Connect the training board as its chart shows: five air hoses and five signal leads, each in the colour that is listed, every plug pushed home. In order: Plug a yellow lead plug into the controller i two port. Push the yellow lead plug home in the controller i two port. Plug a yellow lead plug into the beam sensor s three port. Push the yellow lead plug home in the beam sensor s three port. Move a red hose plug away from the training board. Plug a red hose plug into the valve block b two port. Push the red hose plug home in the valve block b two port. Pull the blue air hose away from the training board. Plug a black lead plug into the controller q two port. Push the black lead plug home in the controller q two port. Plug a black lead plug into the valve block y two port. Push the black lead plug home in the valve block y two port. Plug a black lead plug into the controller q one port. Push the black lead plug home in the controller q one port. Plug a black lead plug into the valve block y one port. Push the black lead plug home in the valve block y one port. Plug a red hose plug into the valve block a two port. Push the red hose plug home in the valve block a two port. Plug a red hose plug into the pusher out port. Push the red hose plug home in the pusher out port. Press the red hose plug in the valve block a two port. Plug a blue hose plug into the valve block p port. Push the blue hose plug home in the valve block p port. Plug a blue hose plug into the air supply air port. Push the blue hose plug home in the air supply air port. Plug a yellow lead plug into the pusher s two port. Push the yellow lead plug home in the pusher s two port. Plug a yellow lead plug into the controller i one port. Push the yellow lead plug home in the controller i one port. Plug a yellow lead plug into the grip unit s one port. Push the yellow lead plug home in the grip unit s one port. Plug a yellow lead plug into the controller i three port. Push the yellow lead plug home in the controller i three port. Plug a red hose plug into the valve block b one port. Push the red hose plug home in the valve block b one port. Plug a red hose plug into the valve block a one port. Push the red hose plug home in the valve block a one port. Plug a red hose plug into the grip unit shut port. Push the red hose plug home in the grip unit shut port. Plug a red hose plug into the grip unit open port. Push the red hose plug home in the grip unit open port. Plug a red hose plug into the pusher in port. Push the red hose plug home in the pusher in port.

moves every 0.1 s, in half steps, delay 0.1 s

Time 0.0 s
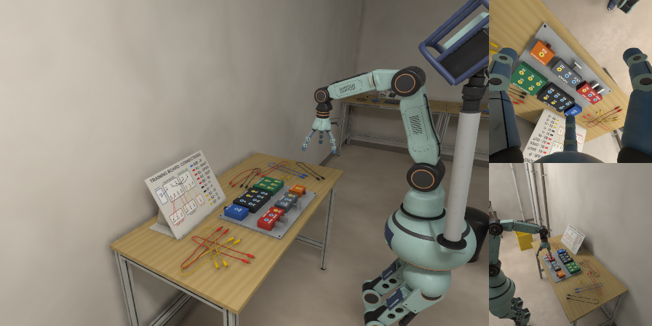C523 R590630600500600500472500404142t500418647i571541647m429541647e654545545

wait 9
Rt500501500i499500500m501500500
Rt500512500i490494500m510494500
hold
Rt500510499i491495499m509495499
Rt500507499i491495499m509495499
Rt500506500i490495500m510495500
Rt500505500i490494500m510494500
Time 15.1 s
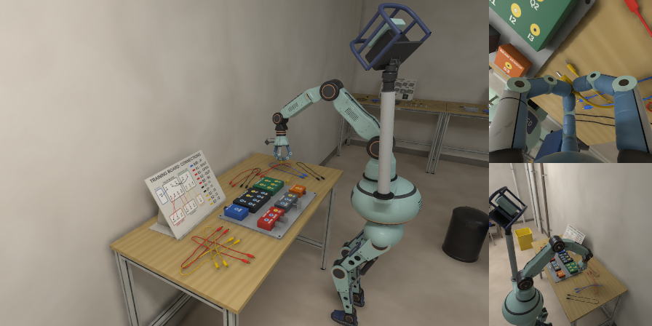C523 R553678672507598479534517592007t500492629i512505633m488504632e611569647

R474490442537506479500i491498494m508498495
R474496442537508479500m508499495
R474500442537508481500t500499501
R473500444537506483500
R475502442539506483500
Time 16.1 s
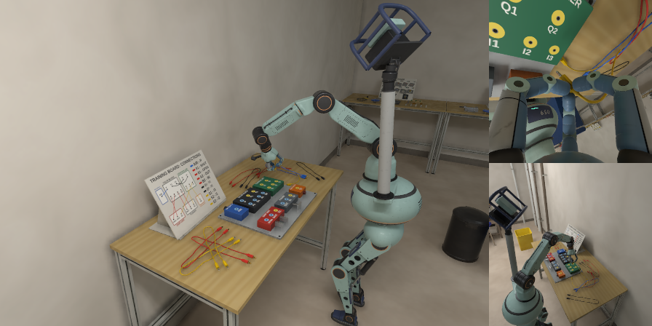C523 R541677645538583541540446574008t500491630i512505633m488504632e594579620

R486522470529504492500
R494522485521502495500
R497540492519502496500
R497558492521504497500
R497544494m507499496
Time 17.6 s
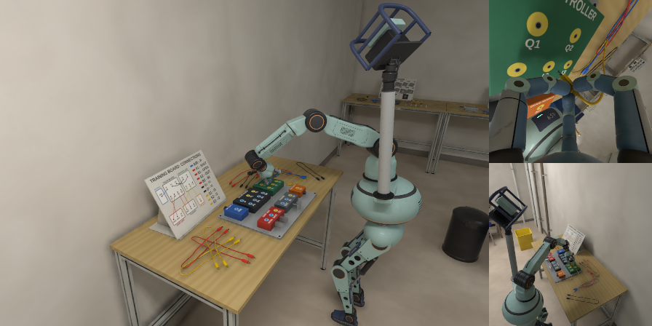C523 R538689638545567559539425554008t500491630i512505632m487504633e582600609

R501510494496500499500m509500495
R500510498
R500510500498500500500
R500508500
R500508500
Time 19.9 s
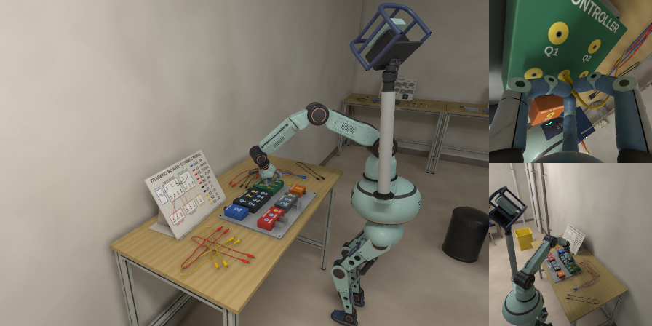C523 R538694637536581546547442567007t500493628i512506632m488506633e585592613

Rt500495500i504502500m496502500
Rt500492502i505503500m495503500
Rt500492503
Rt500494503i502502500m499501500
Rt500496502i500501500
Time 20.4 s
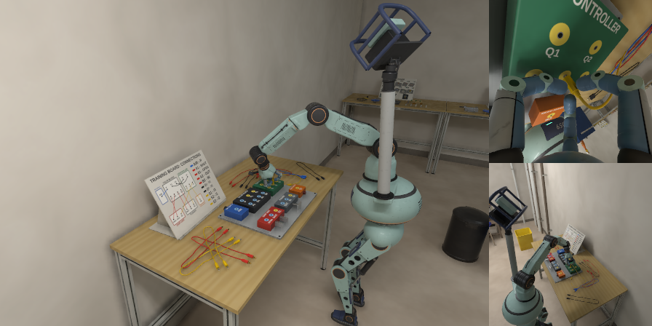C523 R538695637536581546546442567020t500484631i517509632m483509633e585593613

R500500500498500502500
R502498502495500505500
R502496502487500510500t500499501
R504498503475500519500
R503500504469500524500
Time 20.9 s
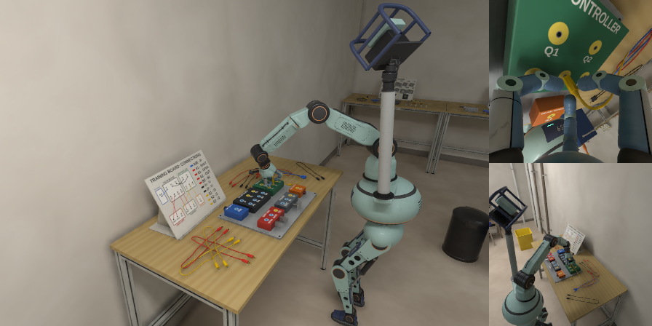C523 R538694637532585542549447569022t500482632i517510632m483509633e587589614

R503498504466500528500
R503500504464500527500
R503500504464500525500
R503500504469500524500
R504500503473500521500
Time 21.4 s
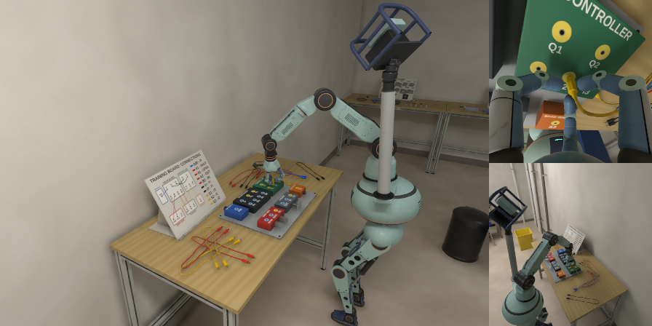C523 R538695637508599511557486581022t500481633i517510632m483509633e598574625

R502500502482502514500
hold
R500500500498500502500
R500500500
hold
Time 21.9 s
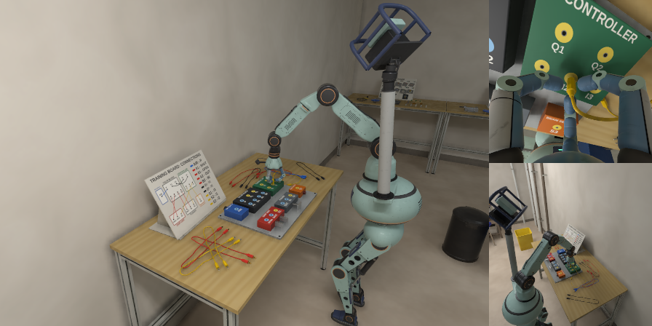C523 R538695637500600501558500581022t500481633i517510632m483509633e600572628

Rt500505500i496498500m505498500
hold
Rt500505500i496498500m505498500
Rt500504500i496498500m505497500
Rt500504500i496498500
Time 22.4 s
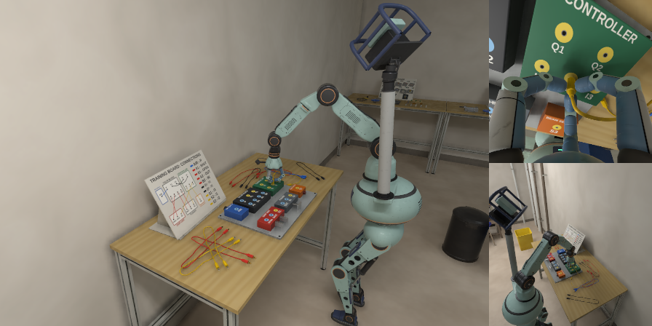C523 R538695637500600500558500581011t500487633i513507633m489507633e600572628

Rt500501499i498499499m502499498
Rt500505495i492495493m509495492
Rt500510491i486492487m515491486
R500502500i485491487m515491487
R500502500t500510493m515491488
R500508500t500511492i484491487m516491487
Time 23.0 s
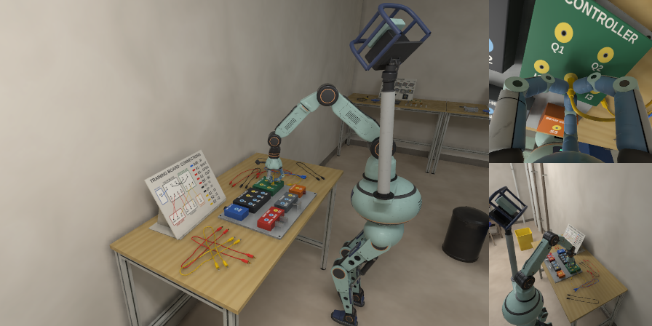C523 R538695637500600500558500581008t500489631i511506631m490506631e600572628

R500514500
R500520500
R500522500m516490486
R500522500i483491486m517490486
Rt500512492i482490486m518490485
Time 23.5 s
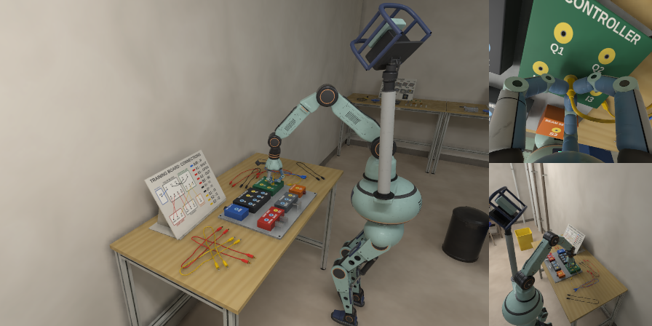C523 R538697637500600501558500581008t500489631i511506631m490506631e599573628

R500512500t500513491i482490485m518489484
R500508500i481489485m519489484
R500504500
R500500500
R500498500
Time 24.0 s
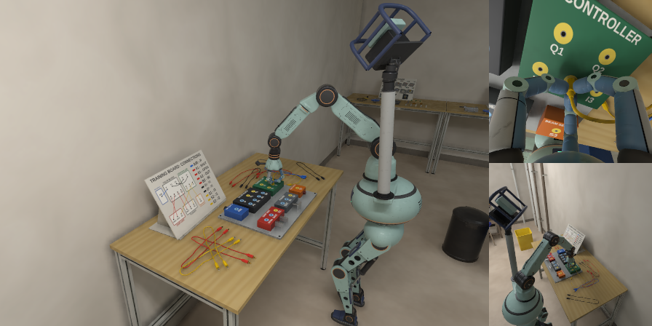C523 R538697637500600500558500581007t500489631i511506631m490506632e600573628

hold
Rt500512491i483491485m517490485
Ri483491486
Rt500511492i484491487m516491486
Rt500506496i491495494m509495494
R500500500t500501500i499500500m501500500
Rt500498500i502501500m498501500
Rt500496500i504502500m496502500
Rt500494500i505503500m494503500
Rt500494500m495503500
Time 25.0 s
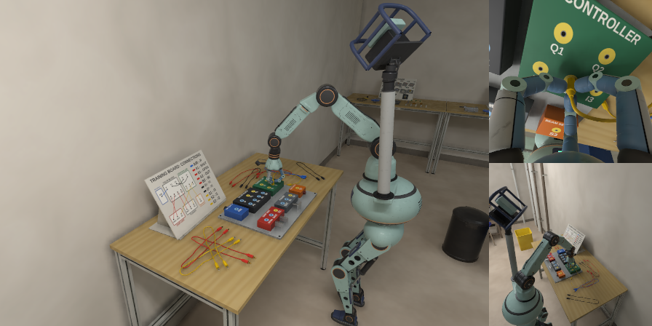C523 R538697637500600500558500581014t500485632i514507632m488507632e600573628

Rt500497501
Ri500501501
Rm500500501
hold
R500492500
R500482500
R500464500
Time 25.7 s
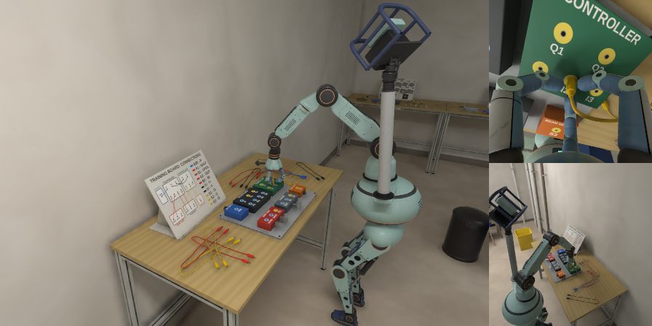C523 R538696637500600500558500581022t500481633i516510633m484509633e600572628

R500444500
R513436508495508507500
R534440519489522521500
R554456532484528526500
R568480537482526526500
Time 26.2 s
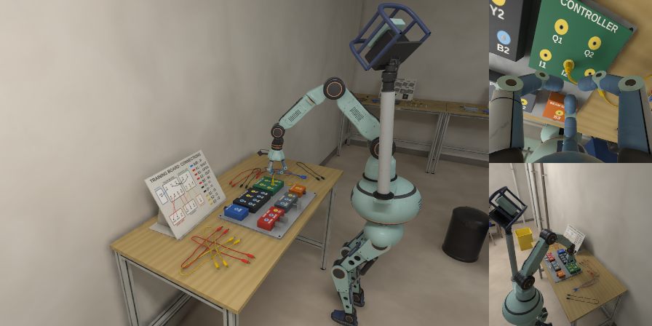C523 R543681640489599496566510575021t500481633i516510633m484509633e615559629

R569496540485524522500
R562500535487520518500
R553502529488516515500
R547504526488512513500
R541508524490510511500
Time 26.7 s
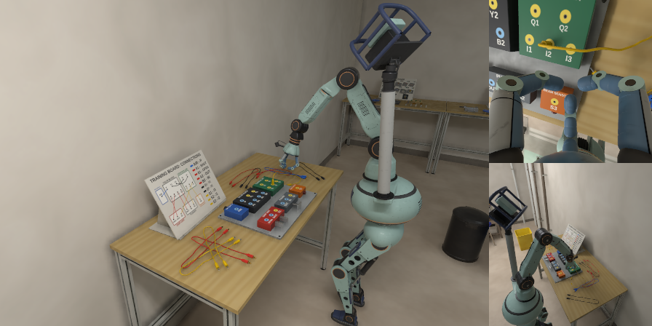C523 R559680649469594487574532558021t500481633i516510633m484509633e627553634

R539512521491512509500
R538518519491512509500
R536526519488512511500
R532534518488512511500
R530542518488512511500
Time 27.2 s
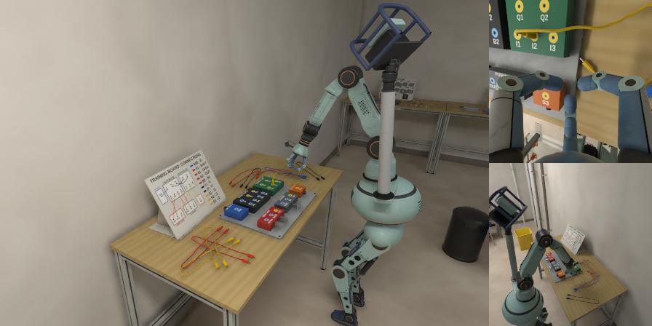C523 R568684654460590482576544548021t500481633i516510633m484509633e630553639

R524544513488510511500
R515536508491508509500
R509542505493508507500
R510564503493508507500
R506562503493506505500
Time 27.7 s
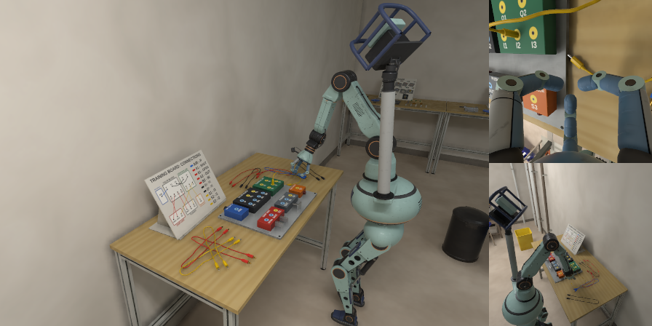C523 R573696657449583478576555535021t500481633i516510633m484509633e623563653

R502532502
hold
hold
hold
R486506498
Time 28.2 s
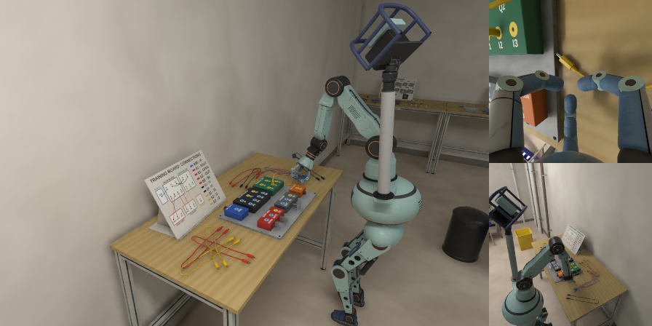C523 R574703657448582477575557532021t500481633i516510633m484509633e621567656

R472512496
R465520493
R467524493502500502500
R476520497
R488512498
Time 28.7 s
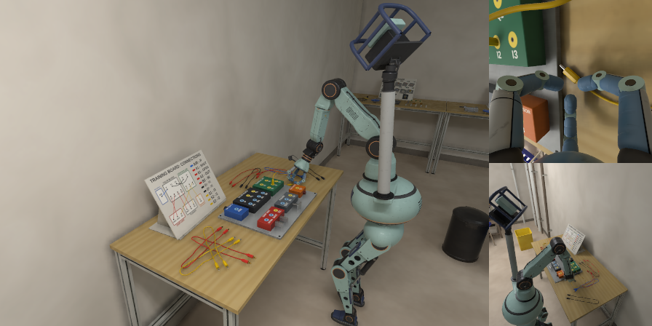C523 R566707656447582477575558533021t500481633i516510633m484509633e615572656

R492514499500502500500
R492518497
R494514497
hold
Ri501500500
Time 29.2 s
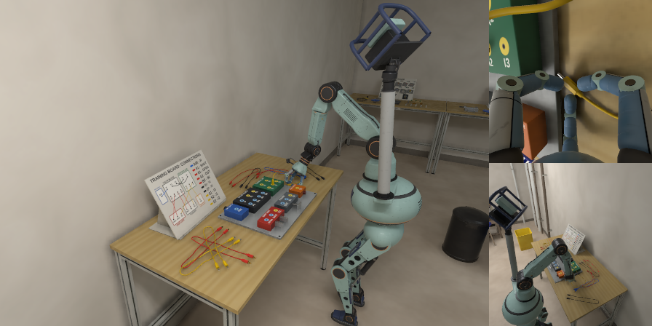C523 R564710656447582478575558532021t500481633i516509633m484509633e612574657

R500502500
Rt500505500i496498500m505498500
hold
R502502500t500505500i496498500m505498500
Rt500500499i499500499m501500499
R500502500t500501498i497499497m503499497
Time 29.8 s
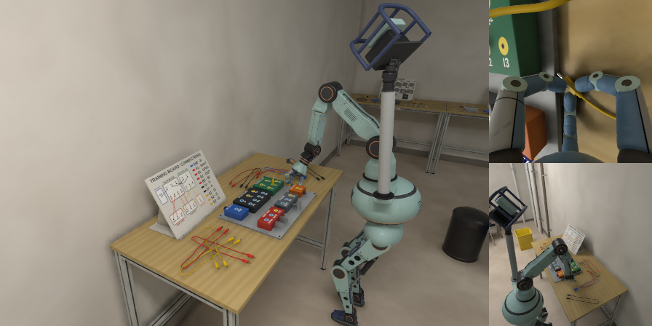C523 R565710656447582478575558532013t500486633i513507633m488507633e612574657

R500504500t500502498i496498497m504498497
R500504500t500503499i495498497m505498497
Rt500503499i494498497m506498497
Rm507498496
Rt500503499i493497496m507497496
R500502500
R500494500t500502500
